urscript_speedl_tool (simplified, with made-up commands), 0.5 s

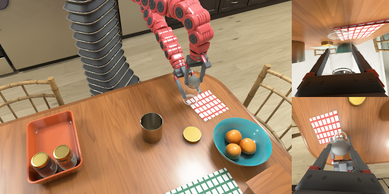R 191 684 727, 0 100 0, -98 0 -18, 59. L 192 767 723, 34 48 -81, 92 0 38, 71. Camera 1588, -3 73 68, 100 4 0

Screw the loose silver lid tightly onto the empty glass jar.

right: speedl(in_tool([0.002, 0.001, 0.001, -0.01, 0.01, 1.36]), a=5)
right: rq_move(97)
left: speedl(in_tool([0.000, 0.000, 0.000, 0.00, 0.00, 0.00]), a=5)
left: rq_move(60)
